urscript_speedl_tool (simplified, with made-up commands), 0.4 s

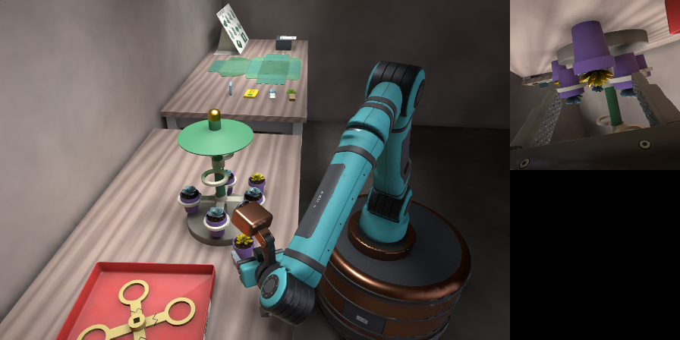R -18 662 620, -32 38 87, -94 0 -35, 77. Base. Camera 747, -1 56 83, 100 1 0

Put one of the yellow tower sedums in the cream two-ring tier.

speedl(in_tool([0.001, 0.001, 0.062, 0.00, 0.00, 0.00]), a=5)
rq_move(77)
set_base([0.000, 0.000, 0.000])
